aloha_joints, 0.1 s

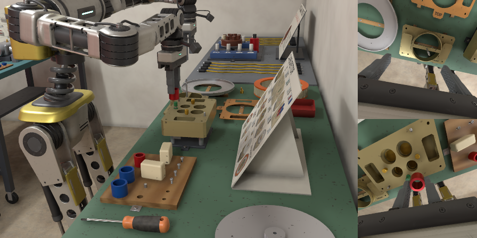R joints 81 19 -84 104 -97 96 -87, 382 -18 177, -1 0 -100, -16 -99 1, 31. L joints 109 77 -108 122 -86 88 -135, 355 322 213, 0 0 -100, 2 -100 0, 110. Torso joints 471. Base. Camera 693 -1163 529, -24 90 -36, 97 24 -4
[1.910, 1.344, -1.884, 2.125, -1.503, 1.544, -2.354, 1.00, 1.413, 0.332, -1.459, 1.815, -1.696, 1.670, -1.516, 0.28, 0.471, 0.000, 0.000, 0.000]

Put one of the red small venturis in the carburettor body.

[1.910, 1.344, -1.884, 2.126, -1.502, 1.544, -2.354, 1.00, 1.440, 0.197, -1.460, 1.657, -1.691, 1.663, -1.673, 0.24, 0.471, 0.000, 0.000, 0.000]
